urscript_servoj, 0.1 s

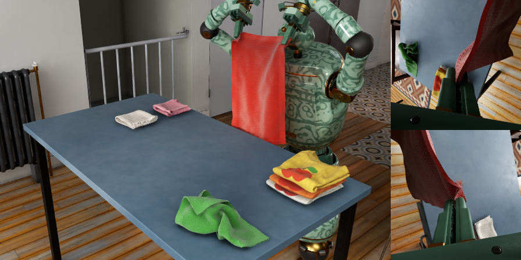R joints 149 38 -56 106 -121 136 115, 435 -133 1198, 53 31 -79, 83 -1 56, 3. L joints 162 29 -69 99 -135 154 -78, 431 123 1208, 57 0 -82, -82 1 -57, 3. Torso joints 121. Base. Camera 1760 1159 1553, -59 -70 -40, -76 64 0
servoj([2.6074, 0.6568, -0.9701, 1.8444, -2.1062, 2.3816, 2.0098]) # right
rq_move(249) # right
servoj([2.8268, 0.5015, -1.2051, 1.7299, -2.3530, 2.6889, -1.3641]) # left
rq_move(248) # left
set_torso([0.121])
set_base([0.000, 0.000, 0.0000])

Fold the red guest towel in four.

rq_move(248) # right
rq_move(255) # left
set_base([0.000, 0.000, 0.0001])
